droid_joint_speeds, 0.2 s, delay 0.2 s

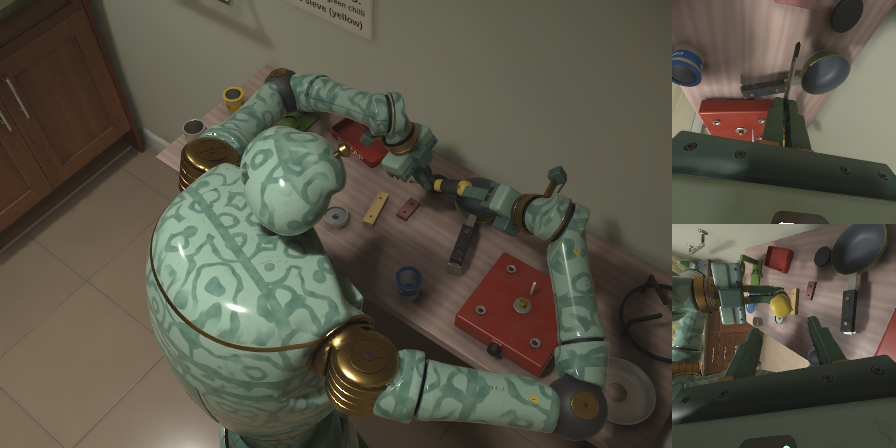R joints 86 47 -66 108 -83 70 0, 467 -61 275, 1 82 -58, 59 -47 -66, 56. L joints 80 37 -64 121 105 -110 37, 465 88 186, 32 -28 -90, 93 28 25, 4. Torso joints 326. Base. Camera -176 -598 1308, 31 51 -81, 83 -56 -4

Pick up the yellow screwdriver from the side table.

[-0.01, 0.00, 0.00, 0.00, 0.00, -0.01, -0.01, 0.50, -0.09, -0.06, 0.08, -0.01, -0.02, -0.10, -0.04, 1.00, 0.005, 0.000, 0.000, 0.00]
